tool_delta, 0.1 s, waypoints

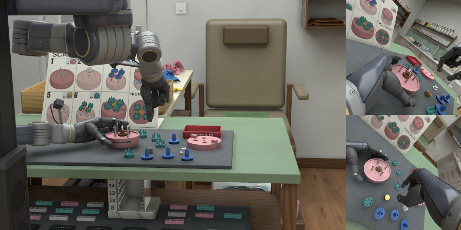R -70 362 1636, 1 100 -1, 10 1 100, 11, tips 15 28 124, 15 65 125, 6 43 74, -10 40 66, -21 40 59. L -173 433 1706, 94 26 -23, -28 18 -94, 96, tips 15 21 118, 21 -115 119, 4 -115 120, -12 -116 116, -28 -111 97. Base. Camera 485, 0 22 98, 100 1 0

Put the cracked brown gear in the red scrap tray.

R577549510501500503499t500500500i500500500m500500500r500500500l500500500 L500500501499500500500t500500500i500500500m500500500r500500500l500499499 B500501500
